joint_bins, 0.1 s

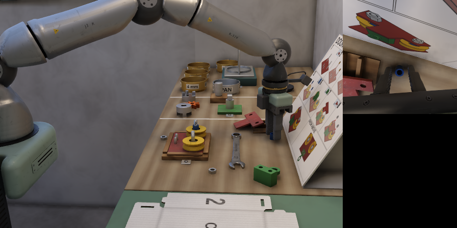R joints 59 68 -20 53 21 61 -9, 310 -640 19, 0 0 -100, -92 -39 0, 32. Torso joints 525. Camera -811 -531 459, 94 14 -32, 14 -99 -4

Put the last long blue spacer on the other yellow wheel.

128 128 128 128 128 128 128 0 128
